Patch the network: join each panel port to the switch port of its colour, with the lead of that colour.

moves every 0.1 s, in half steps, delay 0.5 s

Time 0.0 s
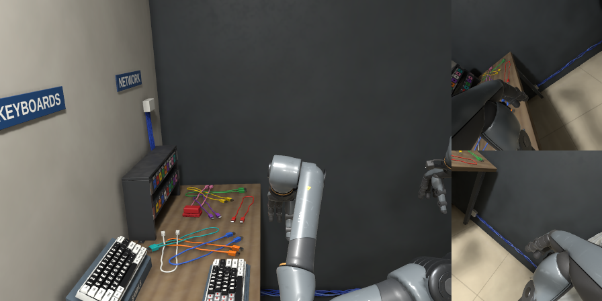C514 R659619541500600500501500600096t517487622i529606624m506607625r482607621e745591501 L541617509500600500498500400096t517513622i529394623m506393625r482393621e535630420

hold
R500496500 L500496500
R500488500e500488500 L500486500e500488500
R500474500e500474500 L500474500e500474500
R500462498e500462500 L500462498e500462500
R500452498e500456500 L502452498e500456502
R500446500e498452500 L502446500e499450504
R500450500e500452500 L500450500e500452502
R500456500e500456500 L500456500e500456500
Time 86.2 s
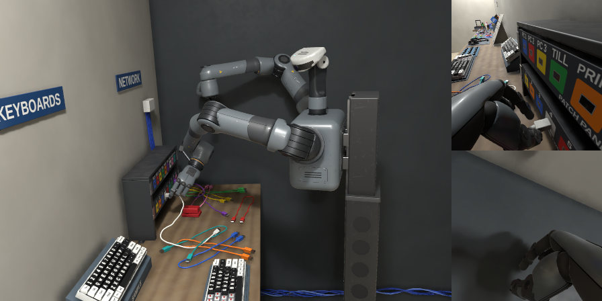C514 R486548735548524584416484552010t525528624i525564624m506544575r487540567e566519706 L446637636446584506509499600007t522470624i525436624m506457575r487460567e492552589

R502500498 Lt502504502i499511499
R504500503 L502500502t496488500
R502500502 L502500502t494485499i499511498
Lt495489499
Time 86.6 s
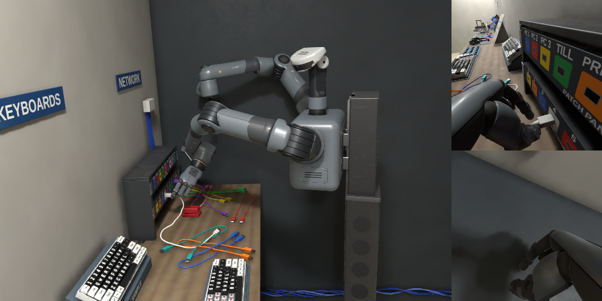C514 R486548734548524584416484552010t525528624i525564624m506544575r487540567e566519706 L447638637446584505509500600003t526466622i525436624m506457575r487460567e492552589

Lt496487497i500505497
Lt495483496i499509496
Lt496480493i499512494
Lt498478492i499515493
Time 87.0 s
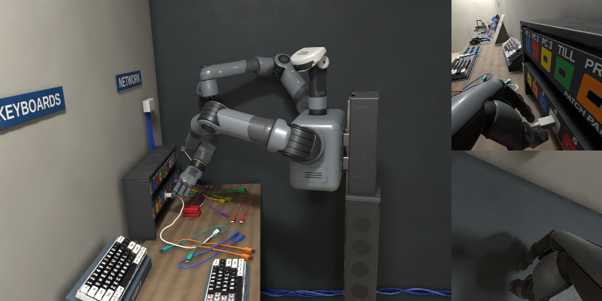C514 R486548734548524585416484552010t525528624i525564624m506544575r487540567e566518706 L447638636446584505509499600005t530472625i524444624m506457575r487460567e492552589

Lt500478491i499517492
L501500496t501478490
hold
R500498498
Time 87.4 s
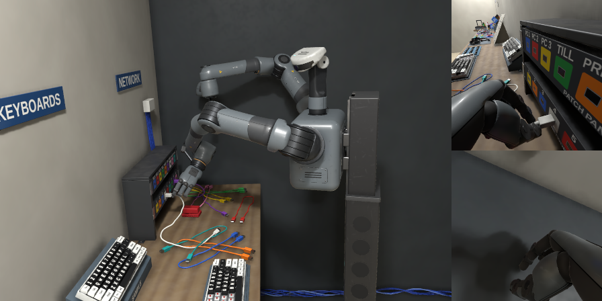C514 R486548734548524584416484552010t525528624i525564624m506544575r487540567e566519706 L447638637446584505509499600000t524464625i524446623m506457575r487460567e492552589

hold
L498498498
L494498499
L488500500
L486500501
L481500503
L475500502t503495499i499506498
L471500501t505492498i499509497
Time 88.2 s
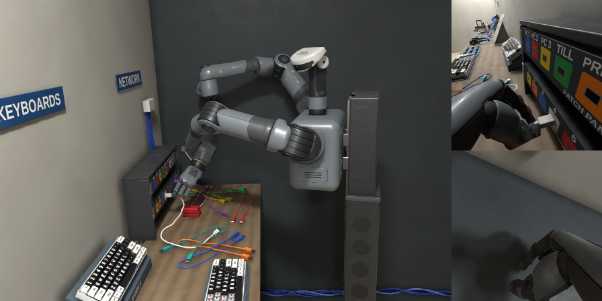C514 R486548734548524584416484552010t525528624i525564624m506544575r487540567e566518706 L447638637446584505509499600000t524464624i524446623m506457575r487460567e492552589

L469502503t508489497i499512495
L471502503t511484495i499514494
Lt513480493i499515493
L480502500t514477491i499516492
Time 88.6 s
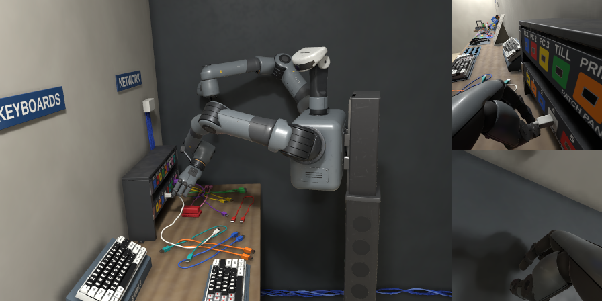C514 R487548734548524585416484552010t525528624i525564624m506544575r487540567e566518706 L447638637446584505509500600000t523464624i524446623m506457575r487460567e492553590

R489506504 L492502501
L498500500
hold
R498500498 L492498497
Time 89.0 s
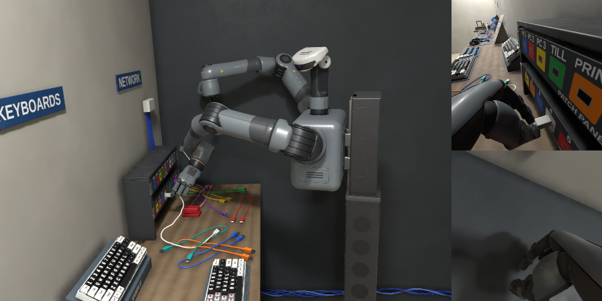C514 R488547734548524585416484552010t525528624i525564624m506544575r487540567e566518706 L446637637447584505509500600000t523465625i524447623m506457575r487460567e492553590

hold
Lt496496498i499505498
Lt493512499i501492500
Lt492515498
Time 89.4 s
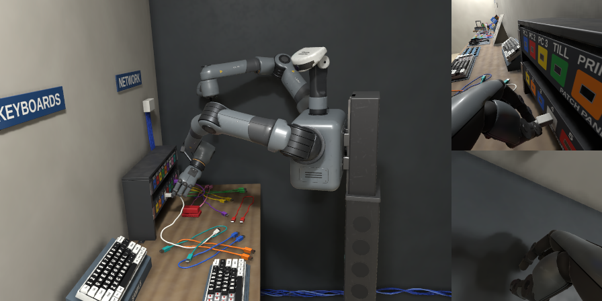C514 R486548734548524584416484552010t525528624i525564624m506544575r487540567e566519706 L447638637446584505509500600000t527464625i524446623m506457575r487460567e492553590

Lt495517498i501492500
Lt501507500i501493501
Lt504497501i500497501
R502500500 L502498502t505492501
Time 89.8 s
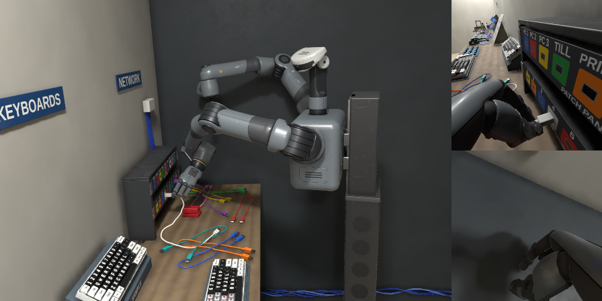C514 R487548734548524584416484552010t525528624i525564624m506544575r487540567e566518706 L447638637446584505510500600000t527464624i524446623m506457575r487460567e492553590

hold
hold
hold
Lt500499500
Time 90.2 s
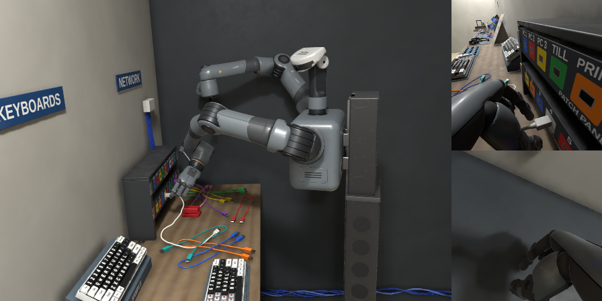C514 R486548734548524585416484552010t525528624i525564624m506544575r487540567e566518706 L446638637446584505509499600017t520480623i525437623m506457575r487460567e492553590

hold
hold
L504498503
L507498505
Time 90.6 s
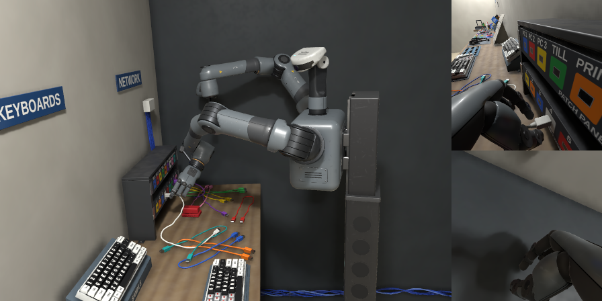C514 R486548734548524585416484552010t525528624i525564624m506544575r487540567e566519706 L446638637446584505509499600010t525472624i525436624m506457575r487460567e492553590

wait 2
L500498498
hold
Lt500494500i499508500
Lt500489500i499510499
Li499511498
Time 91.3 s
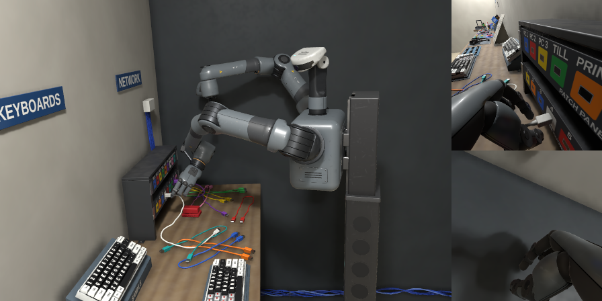C514 R486548734548524584416484552010t525528624i525564624m506544575r487540567e566519706 L447637638446584505509499600009t525472624i525436624m506457575r487460567e492553590

Li499508498
Lt500495499i499513495
Lt501492498i499515494
L500500502t501489497i499516493
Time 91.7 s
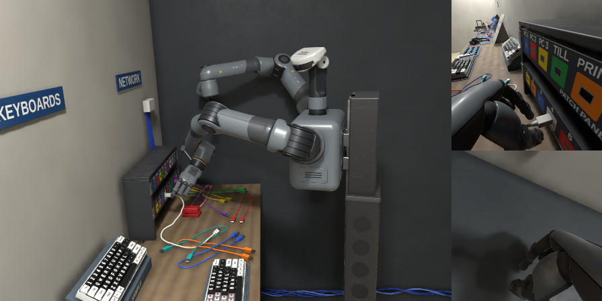C514 R486548734548524584416484552010t525528624i525564624m506544575r487540567e566519706 L447637638446584505509499600007t525471624i525437624m506457575r487460567e492552590

Lt501486496i499517492
Lt501484494
Lt502482493
hold
hold
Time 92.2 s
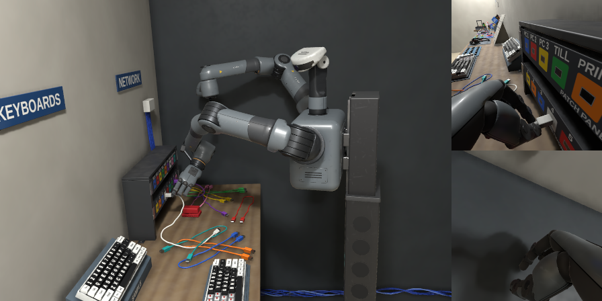C514 R486548734548524585416484552010t525528624i525564624m506544575r487540567e566519706 L447637637446584505509499600000t525464624i524446624m506457575r487460567e492552590

L496502501
L489502502
L486502501
L481504503
L477504504
L471504503t501496499i499508497
L467504502t503495499i499511495
L465504502t505493498i499514493
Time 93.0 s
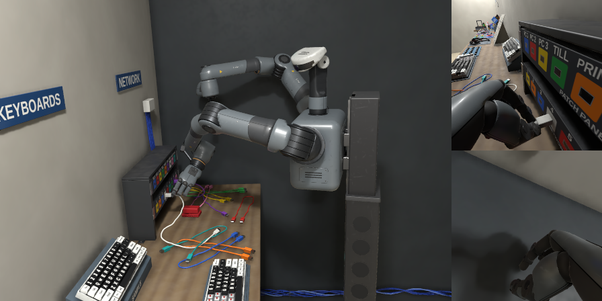C514 R487548734548524585416484552010t525528624i525564624m506544575r487540567e566519706 L447637637446584505509500600000t525463624i524445624m506457575r487460567e492553590

Lt508490497i499516492
Lt510487496i499517492
L481504503t511484494i499516492
L494504501
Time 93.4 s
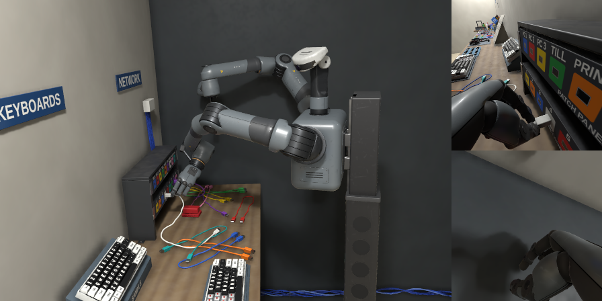C514 R488548734548524585416484552010t525528624i525564624m506544575r487540567e566519706 L446637638446584505509500600000t523463624i524445624m506457575r487460567e492553590

R489504502 L496504501
Lt500496499i499505498
Lt500494498i499509497
Lt500492498i499513496
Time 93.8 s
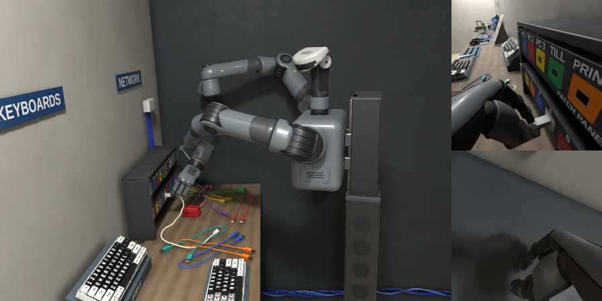C514 R488547734548524585416484552010t525528624i525564624m506544575r487540567e566519706 L446637637447585505509500600000t523464624i524446623m506457575r487460567e492554590

Lt501505499i500500498
Lt503513498i501492500
Lt505514497
Lt504516498i501492500
